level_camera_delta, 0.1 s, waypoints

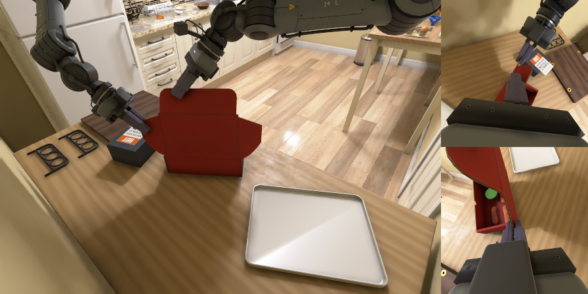R -238 393 572, 68 72 -15, -20 -1 -98, 7. L -128 290 577, -67 72 -18, -26 0 97, 0. Base. Camera 1430, -4 64 77, 100 6 0

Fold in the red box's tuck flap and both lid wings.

R498500499502502500493 L505526521500500499500 B500500500
